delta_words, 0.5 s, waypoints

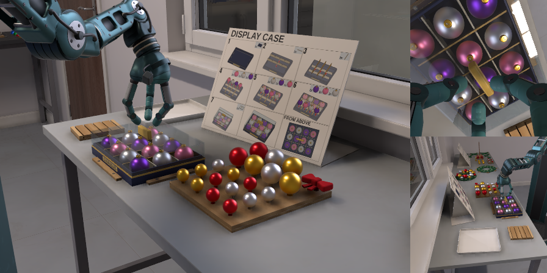R -147 340 1124, -13 99 2, -88 -12 47, 33, tips 0 -25 152, 21 12 152, -22 13 153. Base. Camera 449, -1 33 94, 100 3 0

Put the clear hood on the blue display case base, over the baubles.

R up 41 ccw 12 close 1t500500500i499500500m501500500 B500500500
